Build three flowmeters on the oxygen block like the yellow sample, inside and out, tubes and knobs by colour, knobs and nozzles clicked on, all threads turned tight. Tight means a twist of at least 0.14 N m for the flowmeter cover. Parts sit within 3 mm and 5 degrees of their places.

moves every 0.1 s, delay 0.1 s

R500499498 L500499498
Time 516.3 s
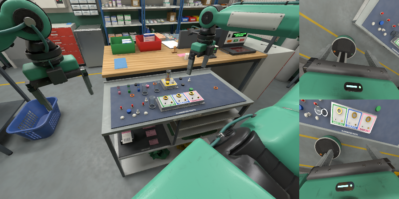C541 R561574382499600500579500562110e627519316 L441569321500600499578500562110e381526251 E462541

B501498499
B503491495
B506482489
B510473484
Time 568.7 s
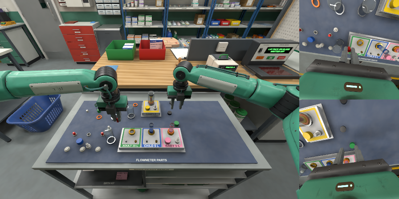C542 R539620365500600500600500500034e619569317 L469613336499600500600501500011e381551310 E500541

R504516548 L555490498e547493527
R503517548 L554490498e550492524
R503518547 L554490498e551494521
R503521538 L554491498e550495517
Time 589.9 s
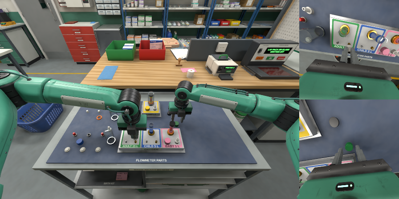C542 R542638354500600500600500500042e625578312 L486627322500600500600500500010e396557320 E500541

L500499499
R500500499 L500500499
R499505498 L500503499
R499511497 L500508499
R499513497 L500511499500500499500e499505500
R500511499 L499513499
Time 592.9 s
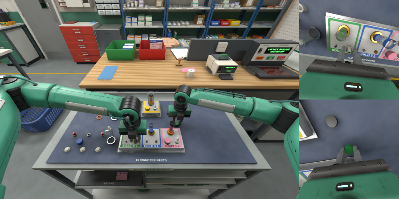C542 R542643354500600500600500500027e624581312 L486635322500600500600500500030e396561321 E500541

hold
R500494499 L499493499
R500487499 L499485500
R497473499 L495474500
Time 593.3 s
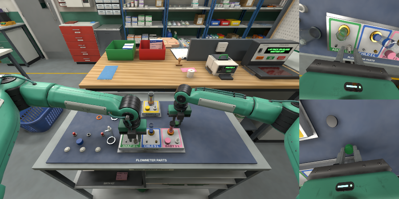C542 R542642354500600500600500500026e624581312 L486633322500600500600500500030e396561320 E500541

R494461497 L489466501
R487454494 L475470503
R479454490 L460480506
R469459486e480481515 L449491508e456497468
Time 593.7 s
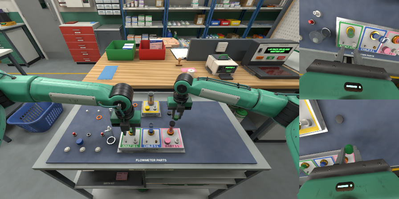C541 R536623352500600500600500500026e622573315 L476621324500600500600500500030e384554314 E500541

R462467483e474483518 L445497509e456498464
R458476481e467490519 L445499508
R455483479e466493518 L445499508
R453490477 L446499509501500501500
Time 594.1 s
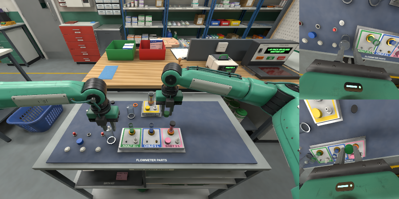C542 R520613344500600500600500500026e609568322 L453621328501600500600499500030e366555296 E500541

R452495477 L446499508
R453499477 L446499508500500501500
R453499477 L446499509
R453500477e455500511 L446500509
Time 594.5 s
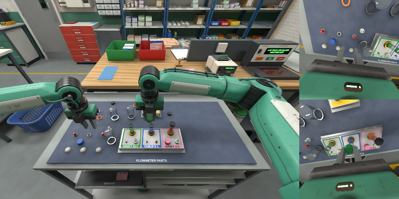C541 R502612335501600500600499500026e596568328 L433621331501600500600499499030e356557283 E500541

R453501477e453498509 L447502508
R456506478 L451512507500500501500e489507474
R460514480 L457523507
R471523485 L470531505
